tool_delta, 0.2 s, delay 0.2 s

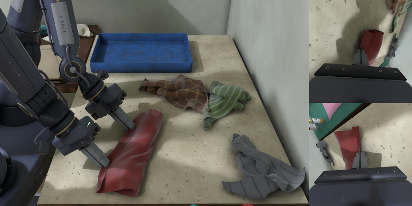R -130 590 559, 61 78 -14, -76 63 18, 2. L -74 590 702, 64 75 -15, 73 -66 -17, 2. Base. Camera 611, 0 59 81, 100 0 0

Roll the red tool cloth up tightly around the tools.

R501503498498500500501 L501499500499501500501
